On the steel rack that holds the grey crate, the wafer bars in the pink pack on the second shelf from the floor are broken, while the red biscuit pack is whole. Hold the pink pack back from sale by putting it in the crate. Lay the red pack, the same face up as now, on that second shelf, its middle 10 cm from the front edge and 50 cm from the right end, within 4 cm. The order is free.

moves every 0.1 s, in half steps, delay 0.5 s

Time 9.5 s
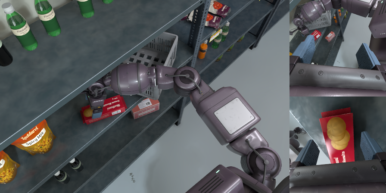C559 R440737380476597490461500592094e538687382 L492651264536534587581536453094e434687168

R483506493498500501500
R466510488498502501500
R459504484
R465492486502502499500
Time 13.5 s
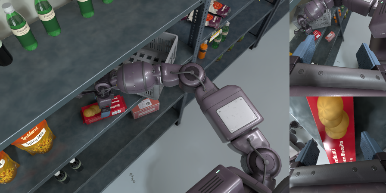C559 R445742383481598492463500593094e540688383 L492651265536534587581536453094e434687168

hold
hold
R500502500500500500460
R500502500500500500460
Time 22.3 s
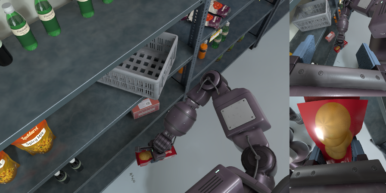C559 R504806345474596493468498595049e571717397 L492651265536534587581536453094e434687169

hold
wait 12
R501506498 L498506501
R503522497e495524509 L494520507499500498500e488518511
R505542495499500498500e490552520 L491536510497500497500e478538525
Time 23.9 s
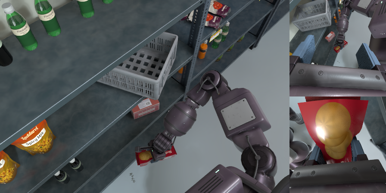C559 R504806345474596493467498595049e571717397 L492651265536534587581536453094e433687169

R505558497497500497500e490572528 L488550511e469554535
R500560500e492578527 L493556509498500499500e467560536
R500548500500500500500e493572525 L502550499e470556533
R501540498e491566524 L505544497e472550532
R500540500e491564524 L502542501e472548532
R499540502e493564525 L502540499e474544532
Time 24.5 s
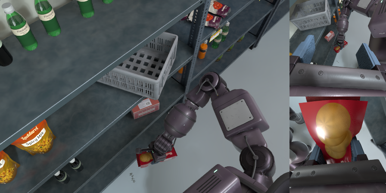C559 R505811344474596493467498595049e570722399 L491656265536534587581534453094e431691171

R497532503e493560523 L506536493502502501500e477542531
R498528501502500501500e494558521 L499538502501502498500e477542529
R495520503503500503500e492550521 L488538513497500497500e480538527
R495506505503502503500e493530517 L488524513495500496500e486524519
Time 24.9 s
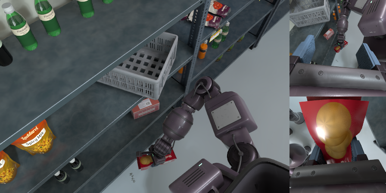C559 R505823344475596492467499594049e568738404 L490667267536535587581534453094e425703178

R496494505
R499492502502500501500
hold
hold
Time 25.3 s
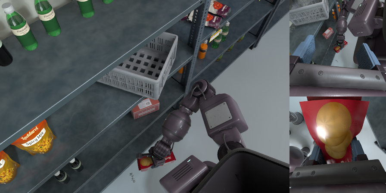C559 R505831344475596492467499594049e567751409 L490675267536534587581534453094e419712184

L497504503
R501498498
hold
hold
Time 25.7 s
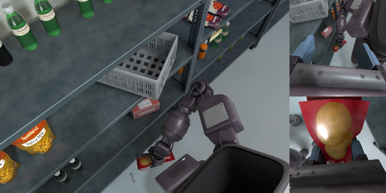C559 R504830345473596494468497595049e566754411 L489678268537536586582532452094e418714187

hold
hold
hold
hold
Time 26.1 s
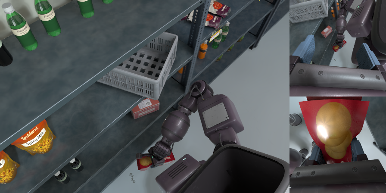C559 R504831345473596494468497595049e566755411 L489678268537536586582531452094e418715187

hold
hold
hold
hold
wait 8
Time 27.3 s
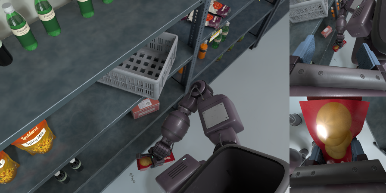C559 R504831345473596494468497595049e566755411 L489678268537536586582531452094e418715187

hold
hold
hold
hold
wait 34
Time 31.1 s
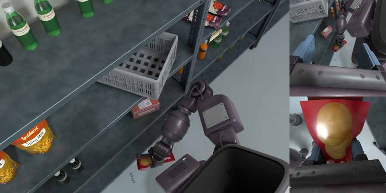C559 R504831345473596494468497595049e566755411 L489678268537536586582531452094e418715187

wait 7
Re511514499
Re526534495
Re538548490
Re539550486
Re538552484
Re537552481
Re537554479
Re536554477
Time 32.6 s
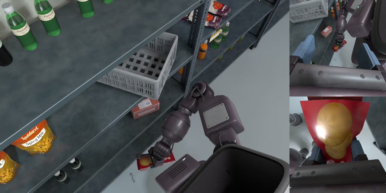C559 R504831345474596494468497595049e571761410 L488678268537536586582531452094e418715187

Re535554473
Re534554470
Re532554468
R501500498e529556463
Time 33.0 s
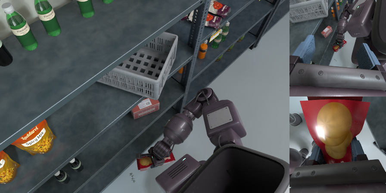C559 R504831345474596494468497595049e576769407 L488678268537536586582531452094e418715187

Re528556460
Re527558456
Re526558451
R500500500500500500500e523556448
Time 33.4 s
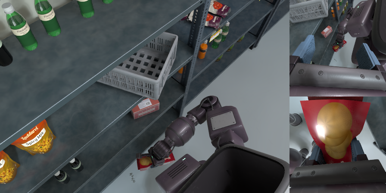C559 R504831345473596494468497595049e584780402 L489678268537536586582531452094e418715187

Re518544457
hold
R500498500
hold
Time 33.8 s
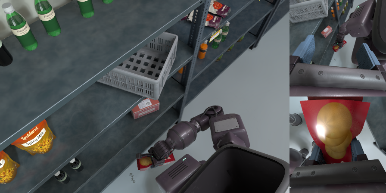C559 R504831345473596494468497595049e590792393 L489678268537536586582531452094e418715187

hold
hold
hold
hold
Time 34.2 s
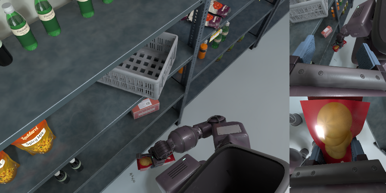C559 R504831345473596494468497595049e593801385 L489678268537536586582531452094e418715187

hold
hold
hold
hold
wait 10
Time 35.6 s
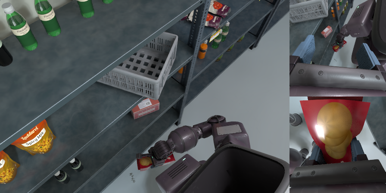C559 R504831345473596494468497595049e593801385 L489678268537536586582531452094e418715187

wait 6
R486500519499506496500
R472502540498514491500
R453504562499522489500
R444504571500526492500
R438502580500528494500
R435502581499528498500
R433502583500530500500
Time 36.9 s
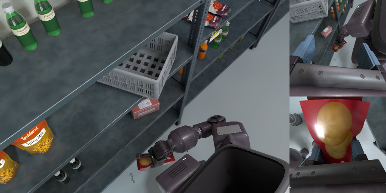C559 R503831346474596494469498595049e592800385 L489678268537536586582531452094e418715187

R435502583502530501500
R435504583502530501500
R432504585502532501500
R433508583500532500500
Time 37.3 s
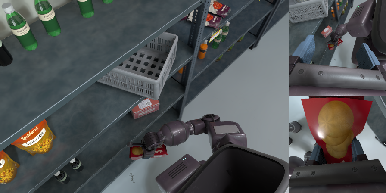C559 R492832360480598497486500599049e583800387 L489678268537536586582531452094e418715187

R435508583502534501500e438494493
R438514580502534501500
R441520575502532501500
R450524565502530501500
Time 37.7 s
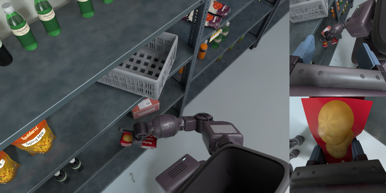C559 R478833377480598501508500600049e573798388 L489678268537536586582531452094e418715187

R462528552502526501500
R476534535502520501500
R483534522502516501500
R492536514502514501500
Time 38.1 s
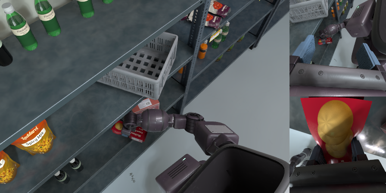C559 R464836394481598506531500595049e559796387 L489678268537536586582531452094e418715187

R495534509500512500500
R501534504500510500500
R499530502500508500500
R500518500500506500500
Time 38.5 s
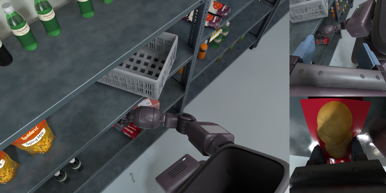C559 R455843406482598510550500587049e548794384 L488678268537536586582531452094e418715187

hold
hold
hold
hold
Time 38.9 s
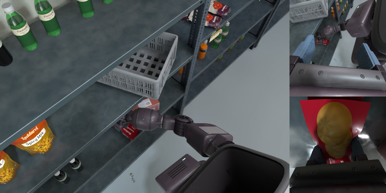C559 R454850408483598512556500583049e546795382 L489678268537536586582531452094e418715187

hold
hold
hold
hold
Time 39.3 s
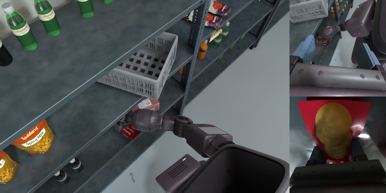C559 R454851408483598513558500581049e545796381 L489678268537536586582531452094e418715187

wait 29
R500500500500500500500
hold
hold
hold
hold
R500500500
hold
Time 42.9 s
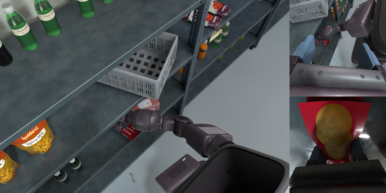C559 R454851408483598513558499581049e545796381 L489678268537536586582531452094e418715187

hold
R500500500
R500502500500500500540
R500502500500500500540
R500502500500500500540
R500500500500500500540
R500500500500500500536
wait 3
R501494498
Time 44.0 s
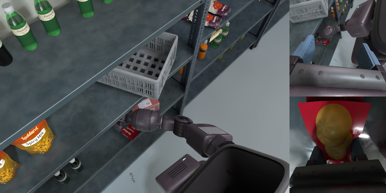C559 R454851408483598513558499581059e545795381 L489678268537536586582531452094e418715187

R506476493498500499500
R509454492496500499500
R510436495492496500500
R509428498487488502500
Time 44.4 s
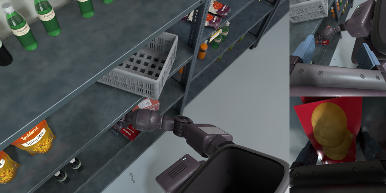C559 R454851408483598513558499581094e545795381 L489678268537536586582531452094e418715187

R511432505484480506500
R514440510480474511500
R517450513481472515500
R522460517487470517500
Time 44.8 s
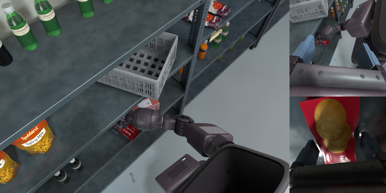C559 R455846407484598512558500581094e547795383 L489678268537536586582531452094e418715187

R527468520491468518500
R535474524495468519500
R543480531498468520500e552502513
R552486538503468520500e557502512
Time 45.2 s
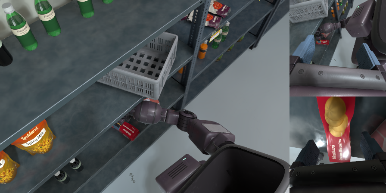C559 R457832408479598498547512587094e552791388 L489678268537536586582531452094e418715187

R559494542506468516500e559498513
R562496545508468515500
R565500548511466513500
R568502553516466511500
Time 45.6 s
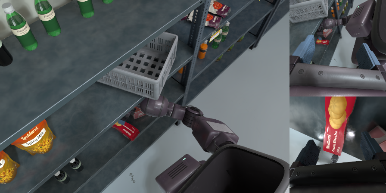C559 R463825412468594485524523594094e560790393 L489678268537536586582531452094e418715187

R570502555517468507500
R566496554517470505500
R559494550518472503500
R550492543516476501500
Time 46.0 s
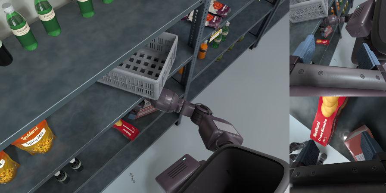C559 R475822420461590480498521598094e572789396 L489678268537536586582531452094e418715187

R540490536513480498500
R528492527509486498500
R513496514504492499500
R503500503
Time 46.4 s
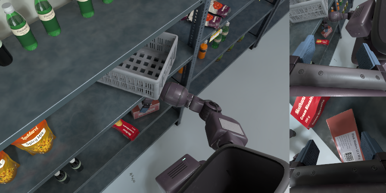C559 R489822431460590481474509596094e583785399 L489678268537536586582531452094e418715187

hold
hold
R495518495501500498500e494512492
R491536489e487520488
